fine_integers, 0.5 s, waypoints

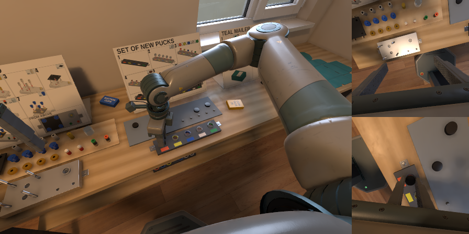R 452 -65 796, 0 0 -100, 90 -43 0, 28. L 388 296 1014, 0 0 -100, 0 -100 0, 128. Camera 129 -22 1317, 62 -19 -76, -29 -96 0
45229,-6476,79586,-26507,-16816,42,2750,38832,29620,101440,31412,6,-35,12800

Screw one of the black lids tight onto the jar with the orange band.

45199,-6366,79156,-29777,-9959,58,1689,38825,29641,101431,31422,7,-19,12800
